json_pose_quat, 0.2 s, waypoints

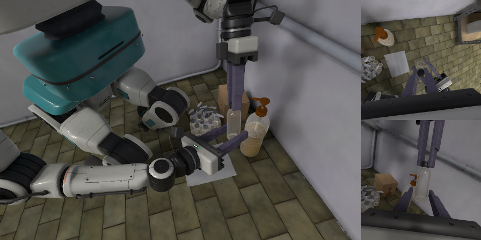R 430 85 397, 36 90 -25, 91 -29 28, 54. L 410 109 487, 19 -33 -92, 59 -71 38, 22. Camera 500 -226 833, -43 49 -76, 84 52 -15
{"right": {"position": [0.430, 0.085, 0.397], "rotation": [0.264, -0.583, -0.533, -0.554], "gripper": 0.054}, "left": {"position": [0.410, 0.109, 0.487], "rotation": [0.192, 0.925, 0.327, 0.034], "gripper": 0.022}}

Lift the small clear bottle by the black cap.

{"right": {"position": [0.429, 0.085, 0.396], "gripper": 0.030}, "left": {"position": [0.410, 0.110, 0.486], "gripper": 0.013}}
